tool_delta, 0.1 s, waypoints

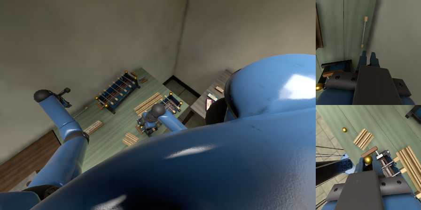R -105 707 179, -48 86 -17, -33 0 94, 25. L -660 695 335, -25 94 23, -69 -34 64, 14. Base. Camera 890, 0 90 43, 100 0 0

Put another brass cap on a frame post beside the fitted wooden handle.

R474468494507500489475 L500500500 B500501500
